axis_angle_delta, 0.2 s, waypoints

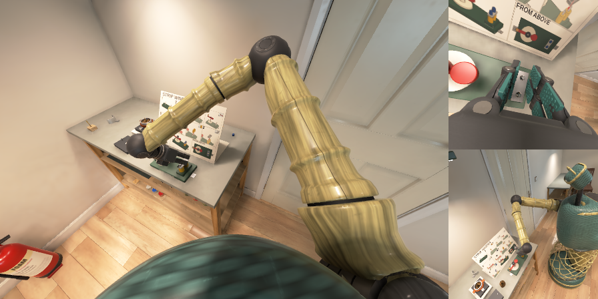R 636 85 90, 37 -46 -81, -63 -76 16, 23. Base. Camera 130 -16 635, 69 -14 -71, -20 -98 0

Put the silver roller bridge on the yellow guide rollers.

position: 0.0 0.0 -0.1; gripper: 3.5
